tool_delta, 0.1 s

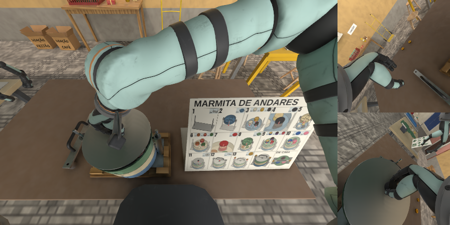R -147 285 134, 8 100 -2, -98 8 18, 22, tips 13 23 104, 17 57 105, 3 58 105. L -408 217 223, 0 100 0, -17 0 -98, 38, tips 12 -14 104, 17 -65 105, 4 -64 105. Base. Head 0 43. Camera 504, 0 82 57, 100 0 0

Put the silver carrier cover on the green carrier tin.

R501500508499500500485t502524491i499483494m500490497 L500500500500500500499t500500500i500500500m500500500 B500500500
